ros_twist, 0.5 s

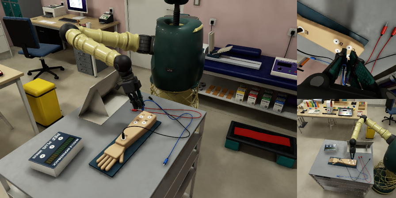R 659 -71 136, 6 34 -94, -100 9 -3, 12. Base. Camera 1581 256 800, -81 -24 -54, -28 96 -1

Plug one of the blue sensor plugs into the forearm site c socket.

twist: {linear: {x: -0.002, y: -0.003, z: -0.009}, angular: {x: 0.00, y: 0.00, z: 0.00}}
gripper: {position: 0.000}
cmd_vel: {linear: {x: 0.000, y: 0.000}, angular: {z: 0.000}}
